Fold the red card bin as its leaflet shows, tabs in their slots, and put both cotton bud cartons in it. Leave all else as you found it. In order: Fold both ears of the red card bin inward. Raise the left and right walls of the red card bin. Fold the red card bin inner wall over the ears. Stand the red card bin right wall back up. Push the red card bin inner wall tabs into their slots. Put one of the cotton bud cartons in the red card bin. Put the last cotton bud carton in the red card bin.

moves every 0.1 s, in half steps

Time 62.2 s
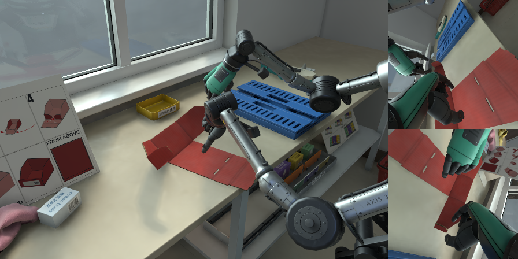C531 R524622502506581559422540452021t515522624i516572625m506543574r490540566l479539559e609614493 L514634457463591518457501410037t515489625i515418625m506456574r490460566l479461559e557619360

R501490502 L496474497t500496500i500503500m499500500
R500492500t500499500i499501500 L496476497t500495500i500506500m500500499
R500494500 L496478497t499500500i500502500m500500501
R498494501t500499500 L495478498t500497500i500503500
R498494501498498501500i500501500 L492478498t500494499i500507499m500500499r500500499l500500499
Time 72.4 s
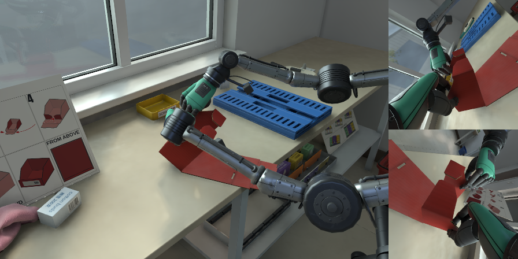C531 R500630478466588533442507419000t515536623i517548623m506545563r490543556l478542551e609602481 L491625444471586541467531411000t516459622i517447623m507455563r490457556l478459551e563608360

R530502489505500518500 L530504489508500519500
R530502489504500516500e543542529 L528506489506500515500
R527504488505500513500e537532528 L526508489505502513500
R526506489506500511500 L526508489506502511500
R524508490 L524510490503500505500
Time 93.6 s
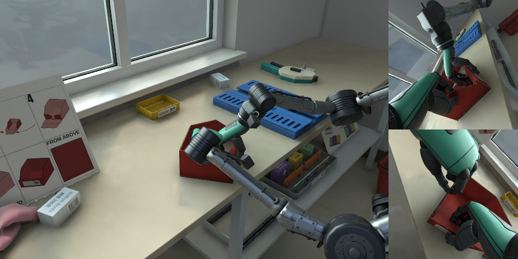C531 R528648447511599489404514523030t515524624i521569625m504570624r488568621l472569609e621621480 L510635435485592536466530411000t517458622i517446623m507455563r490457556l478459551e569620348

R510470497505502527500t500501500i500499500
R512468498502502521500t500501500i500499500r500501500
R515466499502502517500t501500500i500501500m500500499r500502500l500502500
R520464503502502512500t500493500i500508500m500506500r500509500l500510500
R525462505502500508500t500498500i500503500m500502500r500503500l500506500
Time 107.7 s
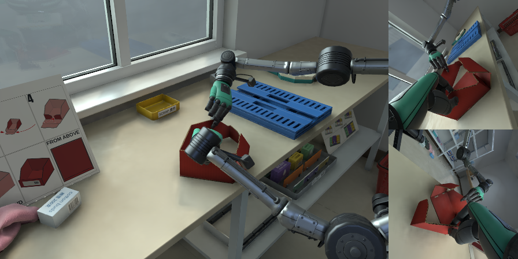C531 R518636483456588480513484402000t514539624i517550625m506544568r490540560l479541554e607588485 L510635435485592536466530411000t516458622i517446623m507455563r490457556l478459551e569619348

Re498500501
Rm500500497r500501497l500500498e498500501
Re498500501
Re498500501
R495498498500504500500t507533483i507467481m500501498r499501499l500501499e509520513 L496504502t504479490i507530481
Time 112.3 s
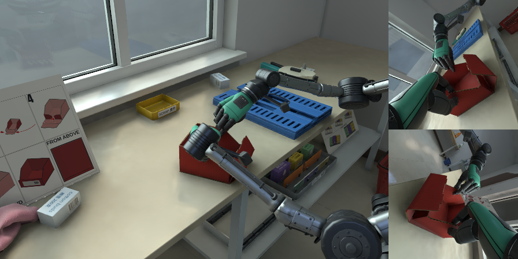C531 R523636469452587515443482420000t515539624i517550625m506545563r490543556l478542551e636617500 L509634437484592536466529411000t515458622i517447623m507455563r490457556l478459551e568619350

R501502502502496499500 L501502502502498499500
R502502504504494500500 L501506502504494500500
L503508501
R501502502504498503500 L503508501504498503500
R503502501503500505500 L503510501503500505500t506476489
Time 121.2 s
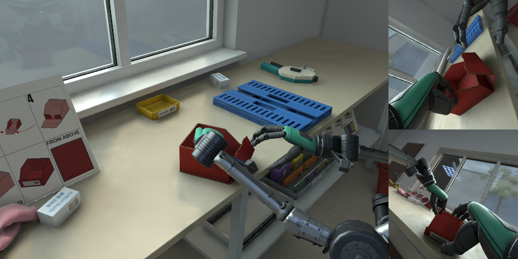C531 R550635437420560509443421523073t515502625i521589625m504592625r488590621l472592608e682648447 L510635437476588541466532412000t515458622i517446623m507455563r490457556l478459551e572623347

R487518489495510507500t500504500i500495500m500495500r500495500l500495501e498498458
R486516491497510506500t500504500m500495500e492498472
R490510494t500504500i500498500m500495500e485504515
R496502497498502501500t500507500i500497500m500499500e479506559
Rt500501500i501500500m500498500e474506579
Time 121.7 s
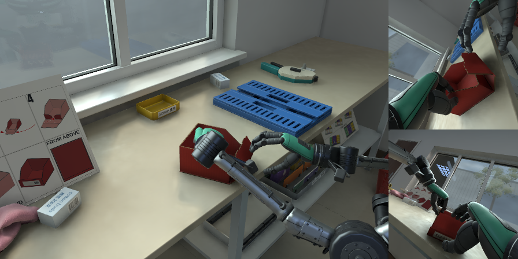C531 R548637435419557512448420528060t515510625i521584625m504586625r488586621l472587609e679648447 L510635437476588541466532412000t515458622i517446623m507455563r490457556l478459551e572623347

R498502501t500504500i500498500m500498500e469500582
Rt500500499i500499500m500499500r500499500l500498500e466496577
R495506498500502500500t500501500r500497500l500497500e468496551
R488512495498506501500t500508500i500495500m500497500r500494500l500494500e473498517
R482514492498510501500t500504500i500497500r500497500l500497500e472500494
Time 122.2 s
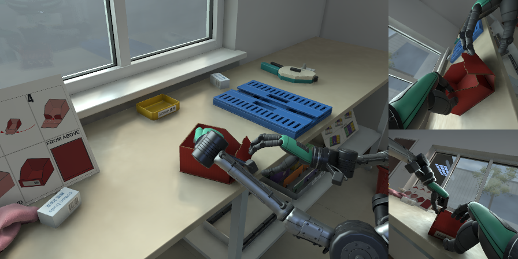C531 R546638434419556514450419530053t515514624i521580625m504583625r488581621l472582609e671648462 L510635437476588541466532412000t515458622i517446623m507455563r490457556l478459551e572623347

R482512492497510499500t500504500i500496500m500495500r500496500l500496500e472500490
R479512495497510499500t500501500i500497500m500495500r500497500e468500495
R475514500499510498500t500504500m500499500r500496500l500497500e461498503
R470510507502508495500t500499500i500499500m500499500r499500500e460496501
R465504512502506492500t500502500i500498500m500498500r500499500e466496495
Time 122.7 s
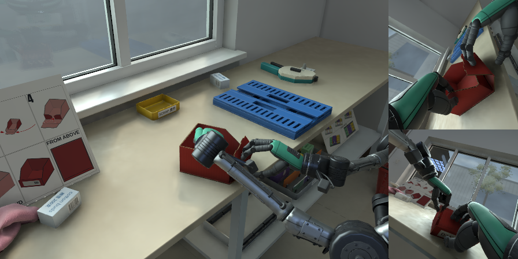C531 R541641434421558520451420535046t515517624i521577625m504579625r488578621l472579609e662647462 L510635437476588541466532412000t515458622i517446623m507455563r490457556l478459551e572623347

R466498513500504491500t500510498i500494499m500495499r500499500
R467494515499502489500t501519497i500490499m500494499e468494503
R468496517497500486500t500498500i500501500m500499500e461490521
R466498518495498482500e457486530
R469502519495496478500t499487502e456482532
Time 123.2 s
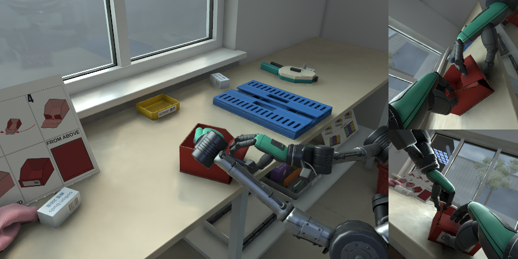C531 R532641439429568520441428538040t515520624i521575625m504575625r488577622l472579609e652645464 L510635437476588541466532412000t515458622i517446623m507455563r490457556l478459551e572623347

R474504519493496474500t500495501m500502501e461482525
R480508518494496472500e464482521
R486514512494496467500e463480524
R491514509496496475500m499500500e472484519 Lt511477489
Re488492511
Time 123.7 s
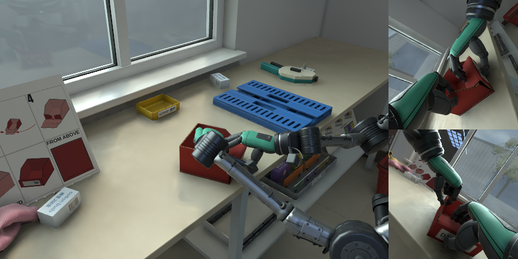C531 R529643442446583514425446538045t515516625i521576625m504577626r488577622l472579609e643640470 L510635437476588541466532412000t515458622i517446623m507455563r490457556l478459551e572623347

Rt499501499
Rm500499500
Rt499502499
R498502501499500498500t500501500i500499500r500499500l500498500
R494500506497500490500t501508500i500497500m500497500r500494500l500494500
R490498512493500479500e472484508
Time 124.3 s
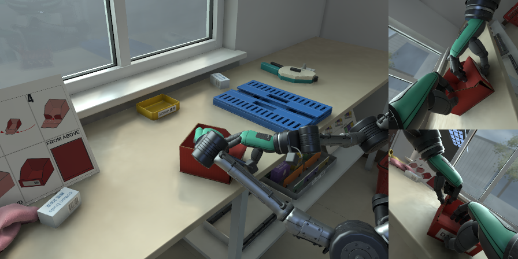C531 R529643442449585513424448539044t515517624i521575625m504577626r488575622l472576609e642640471 L510635437476588541466532412000t515458622i517446623m507455563r490457556l478459551e572623347

R490500515491498471500i500497499m500497499e460472519
R490500515488498468500t500508499i500497500m500497499r500499500l500498500e457466525
R490502512488498468500t499508499r500499500l500498500e457464525
R492506511488496468500i500498500e460464523
R495506512488496468500i500498500m500497500l501498500e466470516
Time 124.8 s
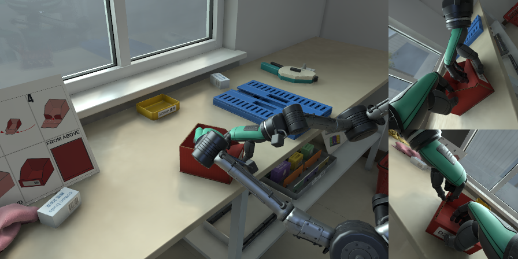C531 R528644444471596504413472541038t517520624i521571625m504574625r488572622l472572609e631631476 L510635437476588541466532412000t515458622i517446623m507455563r490457556l478459551e572623347

R496506514486498469500t498507499i500498500m500497500r500499500e469476505
R493508513486498469500i500498500l500498500e470474503
R492510511488498468500t498507499i500497500m500497500l500498500e465466507
R492510511488498468500t498509499m500497500r500499500e465464503
R491512509487496466500t499510498i500497499l500498500e467468493
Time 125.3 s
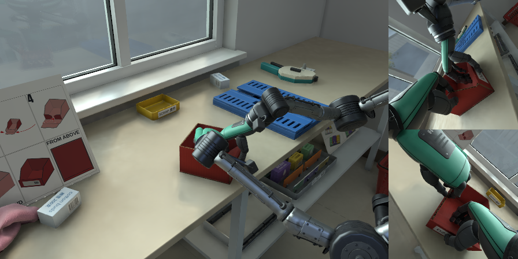C531 R528646446499600491409503540033t517522624i521568625m504571625r488571622l472569609e622623477 L510635437476588541466532412000t515458622i517446623m507455563r490457556l478459551e572623347

R493514508487496471500t499511498i500497499m500498500r500499500
R495518507491498478500i500499500r500499500
R497520506496500488500t498515497i500498500m500498500r500498500
R499520503i500498500
R499518503501502502500t499518496i500496499m500497499r500498500l500498500
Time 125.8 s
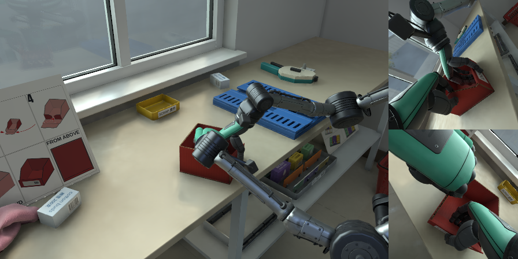C531 R529648446518597483410523537028t516524624i521565624m504568625r488568622l472568609e618620475 L510635437476588541466532412000t515458622i517446623m507455563r490457556l478459551e572623347

Rt500514497
Rt500511498i500499500m500499500
Rt500508499i500501501m500501501r500499500
Rt500507499i500502501
R496512505t500503499i500501500
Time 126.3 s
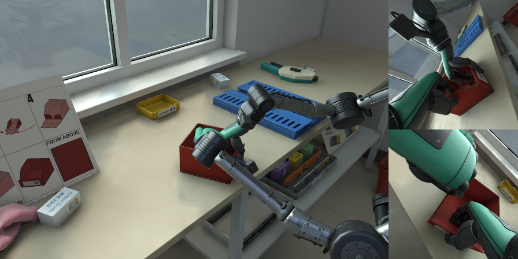C531 R529649446517597483410522538028t516524625i521565625m504567625r488567622l472566609e619621475 L510635437476588541466532412000t515458622i517446623m507455563r490457556l478459551e572623347

R495514503t500501500i500498499m500499499
R495514503i500499499m500500499r500501500l500501500
R496514502t500502500m500502501r500502500
Rm500502501
R499514503t500505499i500505502m500504502r500501501l500502500
R499512503t501517496i500499500m500501501r499498501l501500500
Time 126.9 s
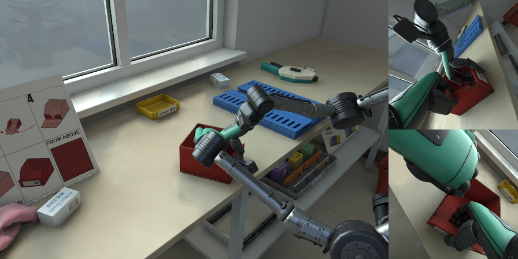C531 R528650446516597483410521538030t515520625i521565624m504565623r488566621l472567609e619621475 L510635437476588541466532412000t515458622i517446623m507455563r490457556l478459551e572623347

Rt502528492i499493498m500498500
R501508502t503540485i499486495m500494498l500499500
R501506502t504543482i499484495m500492498r501495498
R499504503i500484494m500491497r501494498l500499500
R499504503i500483494
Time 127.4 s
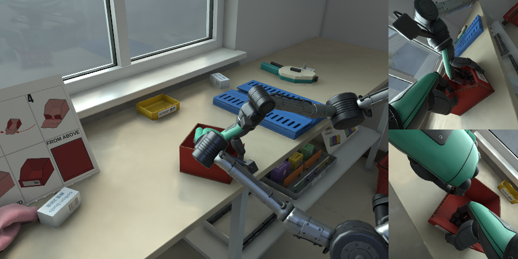C531 R529650446516597484410521538024t515525624i521563624m504565623r488564621l472566609e619621475 L510635437476588541466532412000t515458622i517446623m507455563r490457556l478459551e572623347

R499504503
R501504502
Rt504539483m501491497
R500502500
R502502499
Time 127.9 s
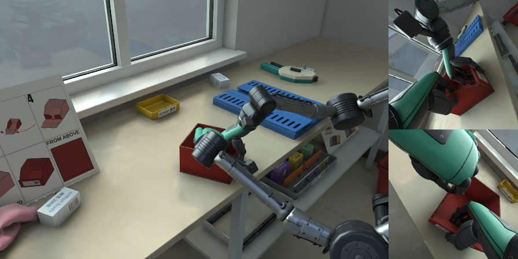C531 R529650446516597484410521538022t516527624i521563624m504565623r488564621l473566609e620621476 L510635437476588541466532412000t516458622i517446623m507455563r490457556l478459551e572623347

hold
R502502499
hold
R503502501t503536484i499482493m500490496r500494498
R503502501
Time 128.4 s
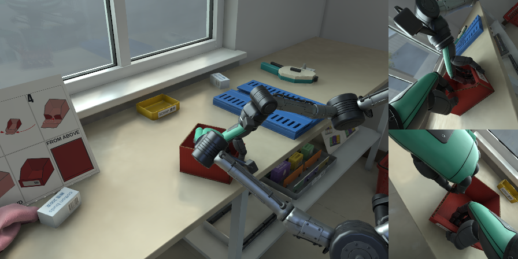C531 R530650445516597483410521538018t516530623i521563624m504564623r488564621l473566609e620622476 L510635437476588541466532412000t516458622i517446623m507455563r490457556l478459551e572623347

hold
R500500500
hold
Rt503533485i499481493m500489496r501495499l500496500
R496500502500500500500i499481493
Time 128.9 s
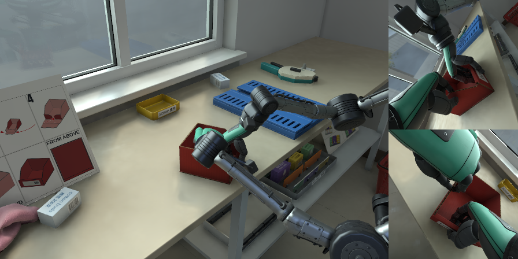C531 R531650445517597483410522538010t515535622i521559623m504560622r488560620l473564609e620622476 L510635437476588541466532412000t516458622i517446623m507455563r490457556l478459551e572623347

Rm500490497r501495499l500496500
Rt504531485i500482493m501491497r500496499l500497500
Rt505530486i500483493m501491497r500499500
Rr500498500l500498500
Rt504530486i497487494m500493498
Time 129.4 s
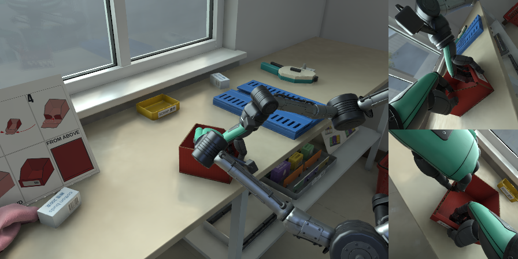C531 R531650445517597483410522538004t516537623i525555623m505556622r488557620l472559609e620622476 L509635437476588541466532411000t516458622i517446623m507455563r490457556l478459551e572623347

Rt502523490i496491496m500496498r500499500
R496504500t502516494i496494497m500498499
Rt502511497i498496499
R495506503t502508498i499498499r499500500
R495508503t502506499i500496499r500501500
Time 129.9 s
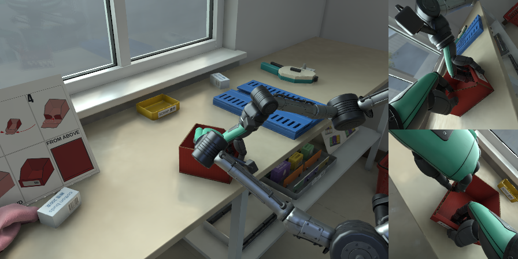C531 R531650445517597483410522538006t515535624i520556623m505556622r488557620l472559609e620622476 L509635437476588541466532412000t516458622i517446623m507455563r490457556l478459551e572623347

R496508500t502506498i500498499m499500500
R496510500t501506499i500499500r500501501
R498510501m500500501r500501501l500499500
hold
hold
Rm500499500l500499500
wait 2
Rt500503499r500501500 L503520501
R498508501t500499500i500501500m500501500r500501500l500501500 L501518502
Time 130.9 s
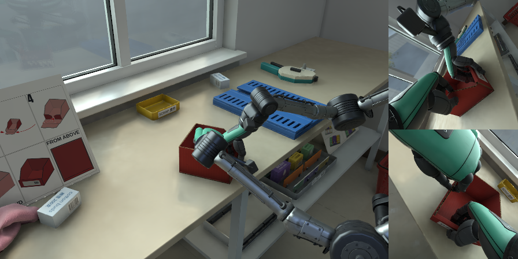C531 R531650445516597484410521538007t515534624i521555623m504556623r488558621l472557609e620622476 L509635437476588541466532412000t516458622i517446623m507455563r490457556l478459551e572623347

R498506501l500502500
Rt500499500i500503500m500503500r500503500l500503500 L503516501
R498504501t500498500i500504501m500504501r500504501l500503500
R498502501t500496500i500506501m500506501r500506501l500504500 L502514499
Rt500493500i500512502m500511502r500511501l500509500 L502512499
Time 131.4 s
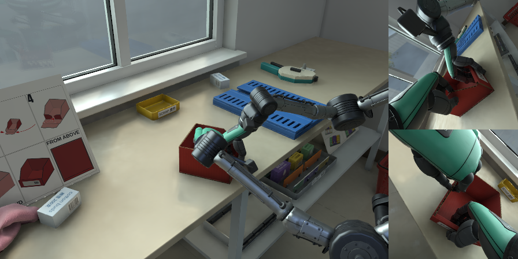C531 R530651445517597483410522538011t515531624i520556623m504557622r488559620l472561609e620622476 L509635437476588541466532411000t516458622i517446623m507455563r490457556l478459551e572623347

R498502501t500495500i500515502m500513503l500509500
Ri501516503m500513504r499511502l500507500
Ri501514502m500511503r499508502 L503512501
Ri501512502m499510503r499506501
R498508501i501511502m499509503
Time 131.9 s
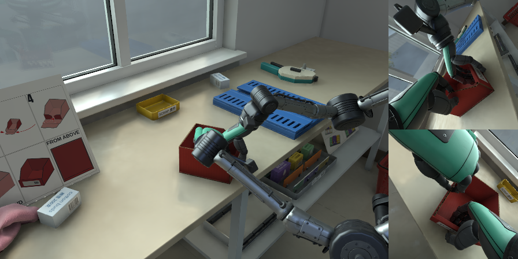C531 R530649445516597483410521538029t515525624i521570625m504568624r488571622l472570609e620622476 L509634437476588541466531411000t516458622i517447623m507455563r490457556l478459551e572623347

Ri501510502m499509503
R498506501 Lt509483492i505523487r500499499
R498502501t500499500r500497500l500501500 Lt507487495i504517492
R497496504r500496500 L502510499t503494498i501508497
R497488504i500505500e493486513 Lt500501500i500499500r500501501
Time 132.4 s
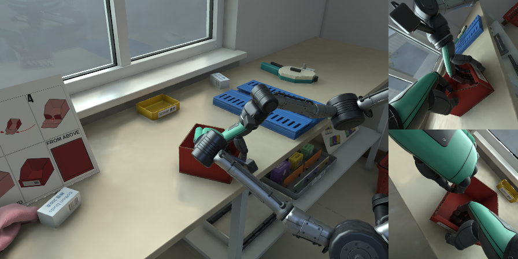C531 R531648445516597483410522538036t515525624i522578626m503574626r487572622l472571609e620622476 L510635437476588541466531411000t516458623i516446624m507455563r490457556l478459551e572623347

R499478503i500499500m500503501e491478521 L500508500500500500500
R502472504i499498499m501499499l500501500e490474524 L501506502
R502468504t501504499i499494499m501495498e491470525 L501498502i500501500
R503466505t500499500i500494499m500494498e491468525 L502496499t501501500i500499500
R503464505t500501500i500497500m500498499e491466525 L500494500t500510500i499492500m500500502r500501502l500501501
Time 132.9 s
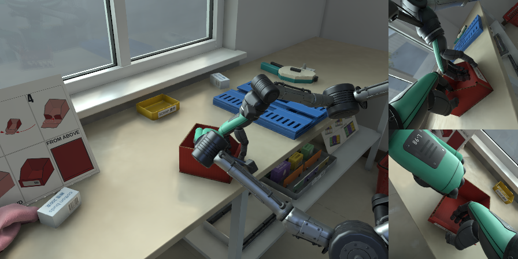C531 R531641446516597483410522538032t515526624i521574625m504573625r487570622l472572609e618615482 L510635437476588541466531411000t516461623i516444624m507455563r490458557l478459551e572623347

R504464507t500504499i500498499m500499499e491466525 L499490498t500510501i499492501r500501504l500501503
R508454514t500504499i500499500r500501500e495470525 L500474496t499511501i499490501m500501507r500501504
R513446525t500499500m500499500r500502500l501502500e499476523 L499456494t500505501i500495501m500501504l501501506
R519446535t500493501i500501501m500501501l501503500 L496450493t500508501i500491501m500503505r500500502
R526456541m500500501l500502500 L495456491t500502501i500498501m499501504r500500502
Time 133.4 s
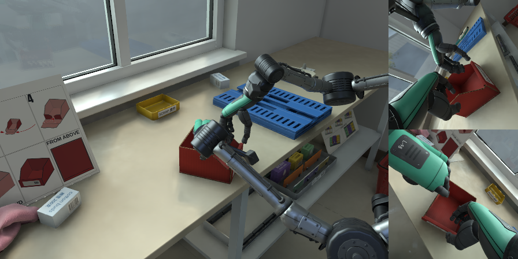C531 R533630451516597483410522538029t515527624i521572625m504572625r487572622l472573609e617608489 L509628436476588541466531411013t515472624i516433625m507456568r490459561l478460556e570620346

R531468549502498499500t500494500i500502500m500502500r500502500l500503500 L492470489500496500500t500507500i500494500m499500505r500500502l500500502
R535478554504496500500t500498500i500499500m500500499r500501500l500501500 L486482487502490499500t500501500i500501500r500500502
R542484562507494501500t500497500i500502500m500503500r500503500l500503500 L482490487502486499500t500506500i500495500r500500502
R549486571511494499500t500499500i500501499m500501500r500501500l500501500 L479490486503480501500t500501500i499500500m500499501r500500502l501500501
R555486577512492498500t500496500i500504499m500503500r500503500l500503500 L476490485504474500500t500506500i500494500
